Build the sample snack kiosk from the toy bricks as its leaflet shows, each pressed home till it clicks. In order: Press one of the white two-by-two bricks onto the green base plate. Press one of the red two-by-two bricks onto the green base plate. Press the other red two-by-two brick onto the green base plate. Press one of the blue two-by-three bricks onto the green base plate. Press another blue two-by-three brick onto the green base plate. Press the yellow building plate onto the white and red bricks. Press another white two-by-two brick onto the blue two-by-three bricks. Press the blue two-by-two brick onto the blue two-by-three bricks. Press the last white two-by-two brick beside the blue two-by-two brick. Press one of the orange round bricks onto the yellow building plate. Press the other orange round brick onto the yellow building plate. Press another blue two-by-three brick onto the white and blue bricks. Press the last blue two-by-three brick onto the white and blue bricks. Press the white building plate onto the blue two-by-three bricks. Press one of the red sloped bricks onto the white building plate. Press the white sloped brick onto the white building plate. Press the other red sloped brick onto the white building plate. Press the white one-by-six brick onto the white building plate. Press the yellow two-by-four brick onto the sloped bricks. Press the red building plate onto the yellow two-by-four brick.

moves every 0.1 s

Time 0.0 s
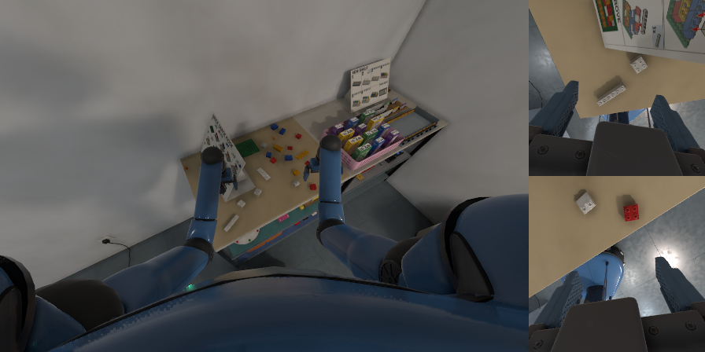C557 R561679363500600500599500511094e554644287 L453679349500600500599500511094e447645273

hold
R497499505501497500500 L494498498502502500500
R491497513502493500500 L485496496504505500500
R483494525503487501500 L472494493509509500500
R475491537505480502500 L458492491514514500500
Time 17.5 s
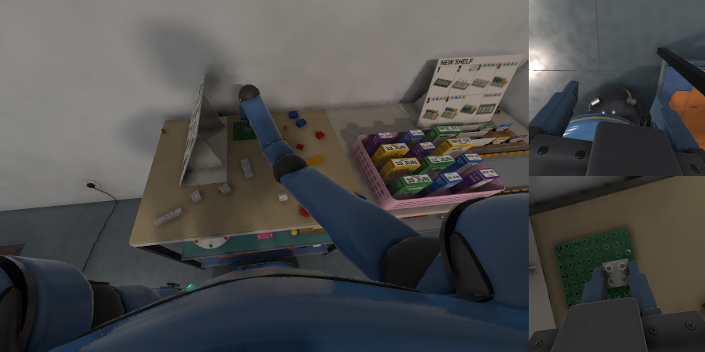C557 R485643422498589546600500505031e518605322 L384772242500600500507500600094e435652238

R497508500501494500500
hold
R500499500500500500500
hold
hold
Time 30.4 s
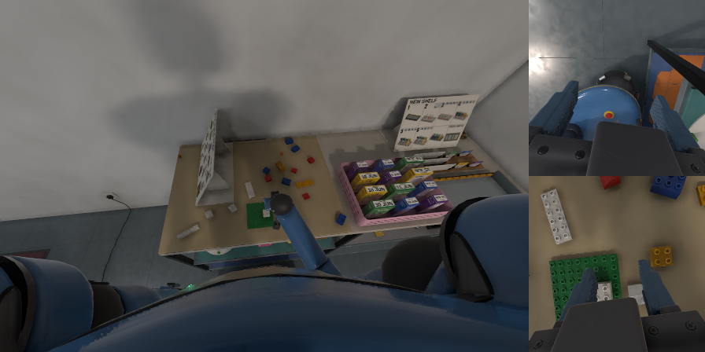C557 R511688339492588546599500517055e554652244 L384772242500600500507500600094e435652239

R532493541500496500500
R532494541501495500500
R533496541501495499500
R533497541500496499500
R532498541500495500500
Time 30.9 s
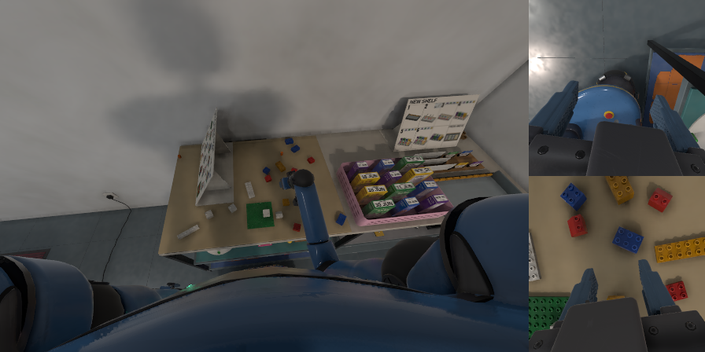C557 R529685362488588545597500526055e549651259 L384772242500600500507500600094e435652239

R532498541500495500500
R533499541500495499500
R533500541501495499500
R532500541501496500500
R532501541500496500500
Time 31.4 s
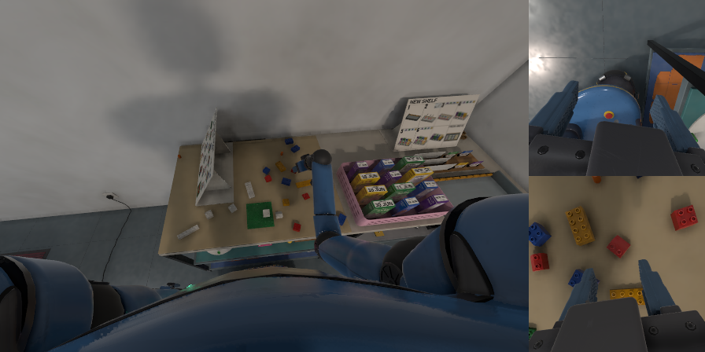C557 R547685385483588544594500535055e553647280 L384772242500600500507500600094e435652238

R532502541500496500500
R532505540501496500500
R532508539500496500500
R529514536500496500500
R524519531501496499500
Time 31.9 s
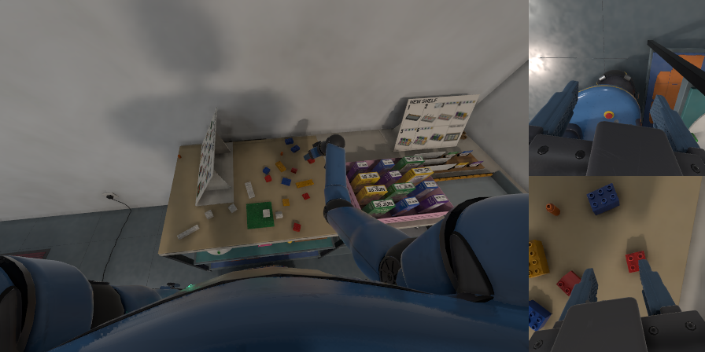C557 R562688405479588542591501542055e561634303 L384772242500600500507500600094e435652238

R515521519501497499500
R506518508500498500500
R501512501
hold
hold
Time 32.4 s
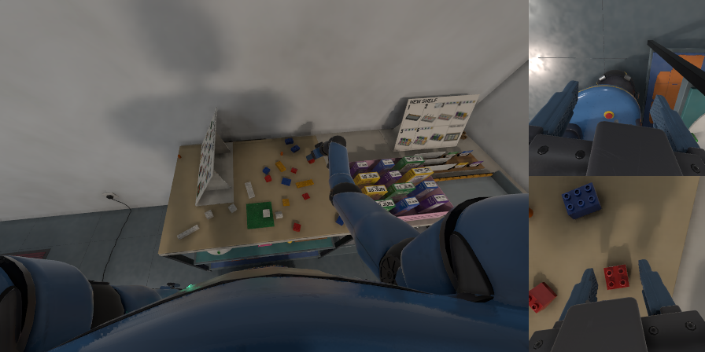C557 R568697412478588542589501546055e565627311 L384772241500600500507500600094e435652238

hold
hold
hold
R498506500500499499500
R497511500
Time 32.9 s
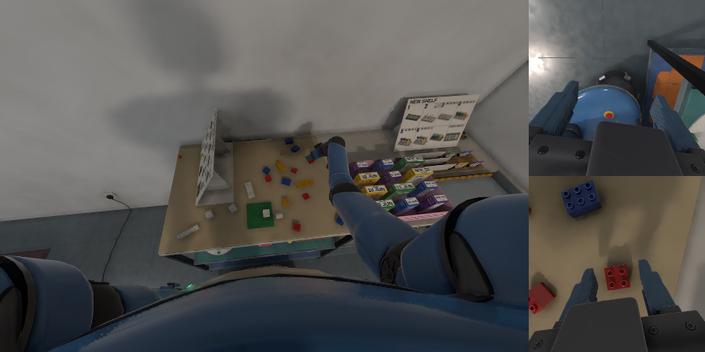C557 R568699412478588541588500547055e564626312 L384772242500600500507500600094e435652238

R498513500
R499511500
R500507500
hold
hold
hold
